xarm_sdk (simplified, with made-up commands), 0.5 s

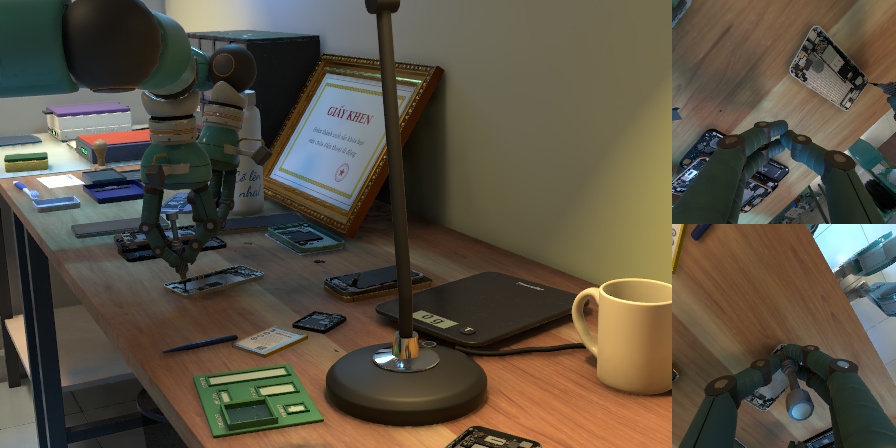R 502 -126 63, 1 0 -100, -83 55 -1, 3, tips 0 -10 144, 12 9 146, -12 12 146. L 581 20 56, -28 -12 -95, -70 -65 29, 0, tips 0 4 144, 12 -4 146, -12 -5 146. Base. Camera 172 -1256 391, 43 87 -25, 90 -45 -2
right.set_servo_cartesian([502.0, -125.6, 63.3, -179.7, 0.1, -123.7])
right.set_gripper_position(21)
right.move_thumb(0.0, -9.9, 144.3)
right.move_index(11.5, 8.7, 146.0)
right.move_middle(-11.5, 12.0, 145.5)
left.set_servo_cartesian([581.0, 20.1, 56.4, 162.9, 5.7, -48.6])
left.set_gripper_position(0)
left.move_thumb(0.0, 4.2, 144.5)
left.move_index(11.5, -3.8, 146.2)
left.move_middle(-11.5, -5.0, 145.9)
base.move(0.0, 0.0, 0.0)

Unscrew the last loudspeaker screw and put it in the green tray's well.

right.set_servo_cartesian([502.0, -125.6, 61.3, -179.7, 0.0, -123.7])
right.set_gripper_position(0)
right.move_thumb(0.0, 9.6, 134.2)
right.move_index(11.5, -3.2, 141.0)
right.move_middle(-11.5, -8.2, 136.4)
left.set_servo_cartesian([581.3, 20.1, 56.4, 162.9, 5.7, -48.6])
left.move_thumb(0.0, 2.7, 144.0)
left.move_index(11.5, -2.6, 145.6)
left.move_middle(-11.5, -4.1, 145.5)
base.move(0.2, 0.0, 0.0)
